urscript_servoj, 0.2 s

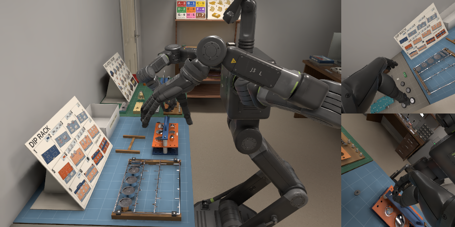R joints 91 30 -98 100 119 -104 -124, 339 -138 140, 0 0 -100, -96 -26 0, 11, tips 14 33 125, 24 59 125, 7 59 126, -10 43 56, -22 42 51. L joints 64 113 -35 116 106 -74 12, 305 473 370, 0 0 -100, -100 0 0, 96, tips 15 12 123, 21 -106 124, 4 -106 125, -13 -107 122, -28 -104 102. Torso joints 301. Base. Camera 274 1121 687, 3 -91 -42, -100 -4 0
servoj([1.5944, 0.5285, -1.7026, 1.7371, 2.0704, -1.8155, -2.1675]) # right
rq_move(227) # right
set_thumb([0.014, 0.033, 0.125]) # right
set_index([0.024, 0.059, 0.125]) # right
set_middle([0.007, 0.059, 0.126]) # right
set_ring([-0.010, 0.043, 0.056]) # right
set_little([-0.022, 0.042, 0.051]) # right
servoj([1.1210, 1.9762, -0.6055, 2.0236, 1.8507, -1.2985, 0.2110]) # left
rq_move(0) # left
set_thumb([0.015, 0.012, 0.123]) # left
set_index([0.021, -0.106, 0.124]) # left
set_middle([0.004, -0.106, 0.125]) # left
set_ring([-0.013, -0.107, 0.122]) # left
set_little([-0.028, -0.104, 0.102]) # left
set_torso([0.301])
set_base([0.000, 0.000, 0.0000])

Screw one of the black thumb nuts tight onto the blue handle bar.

servoj([1.5835, 0.5273, -1.7072, 1.7326, 2.0582, -1.8092, -2.1733]) # right
rq_move(255) # right
set_thumb([0.017, 0.051, 0.119]) # right
set_index([0.022, 0.051, 0.122]) # right
set_middle([0.006, 0.049, 0.121]) # right
set_little([-0.021, 0.041, 0.051]) # right
set_base([0.000, 0.000, -0.0002])
